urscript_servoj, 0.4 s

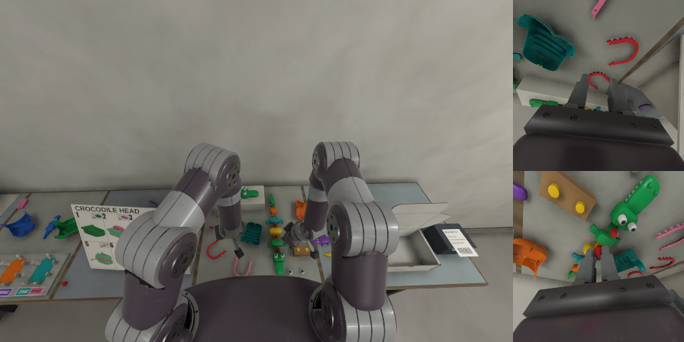R joints 1 42 36 117 -28 -33 -20, 348 -140 86, 25 25 -94, -70 71 0, 15. L joints -28 35 35 115 51 -22 -7, 361 104 120, 28 18 -94, -28 95 10, 37. Torso joints 808. Base. Head -2 49. Camera 20 -4 900, 65 -2 -76, -4 -100 0
servoj([0.0223, 0.7345, 0.6352, 2.0366, -0.4830, -0.5717, -0.3555]) # right
rq_move(214) # right
servoj([-0.4847, 0.6129, 0.6029, 1.9988, 0.8919, -0.3838, -0.1269]) # left
rq_move(154) # left
set_torso([0.808])
set_base([0.000, 0.000, 0.0000])
set_head([-0.0385, 0.8585])

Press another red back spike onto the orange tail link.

servoj([-0.0530, 0.7634, 0.5797, 1.9530, -0.3084, -0.5254, -0.1370]) # right
rq_move(255) # right
servoj([-0.4330, 0.5419, 0.7262, 2.1464, 0.9459, -0.4047, 0.0329]) # left
set_base([0.000, 0.000, 0.0001])
